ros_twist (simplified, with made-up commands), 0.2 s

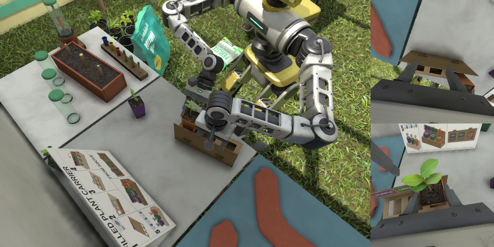R 473 141 142, 62 36 -70, 50 -86 0, 55. L 469 273 171, -1 0 -100, 51 -86 0, 70. Base. Camera 724 541 882, -25 -45 -86, -87 49 0

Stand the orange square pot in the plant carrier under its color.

right_twist: {linear: {x: 0.001, y: 0.003, z: -0.054}, angular: {x: 0.00, y: 0.00, z: 0.04}}
right_gripper: {position: 0.051}
left_twist: {linear: {x: 0.000, y: 0.000, z: 0.000}, angular: {x: 0.00, y: 0.00, z: 0.00}}
left_gripper: {position: 0.070}
cmd_vel: {linear: {x: 0.000, y: 0.000}, angular: {z: 0.00}}
